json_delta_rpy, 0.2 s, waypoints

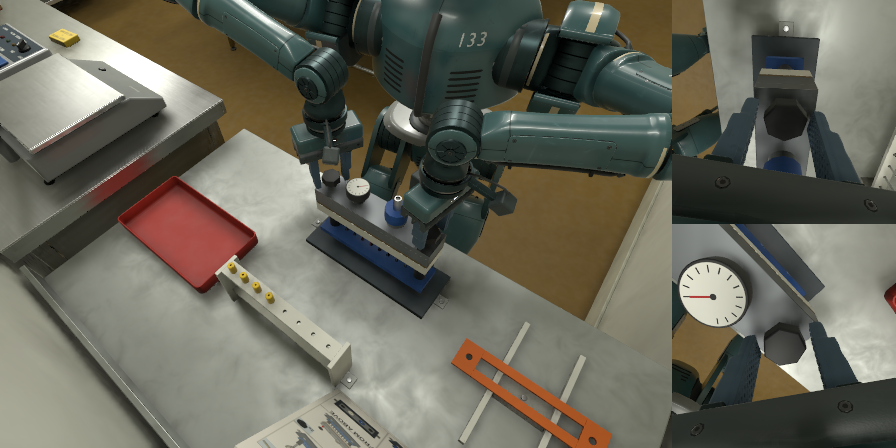R 325 -98 197, 0 0 -100, 74 -67 0, 44. L 362 108 197, 0 0 -100, 93 -36 0, 45. Base. Camera 741 172 730, -49 -32 -81, -47 88 -6

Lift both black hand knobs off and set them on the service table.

{"right": {"rotation": {"roll": 0.0, "pitch": 0.0, "yaw": -29.5}}, "left": {"position": {"x": -0.4, "y": -0.2, "z": -0.8}, "rotation": {"roll": 0.0, "pitch": 0.0, "yaw": -29.5}}, "base": {"forward": -0.2, "left": 0.2, "turn_left": 0.0}}
